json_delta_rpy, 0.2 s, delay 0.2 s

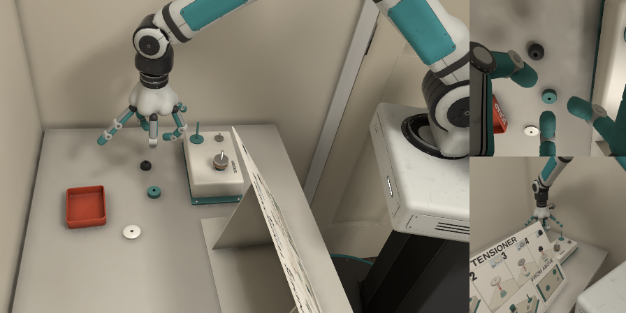R 663 -20 884, 0 0 -100, -74 68 0, 42, tips 0 -29 132, 112 -36 130, 17 23 132, -17 23 132, -112 -36 130. Base. Camera 485 765 1550, -1 -75 -66, -99 -9 12

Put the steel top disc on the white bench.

{"arm": {"position": {"x": -37.7, "y": 3.9, "z": 4.7}, "rotation": {"roll": -0.1, "pitch": 0.2, "yaw": -14.1}, "index": {"index_x": 0.9, "index_y": -0.1, "index_z": -0.9}}}
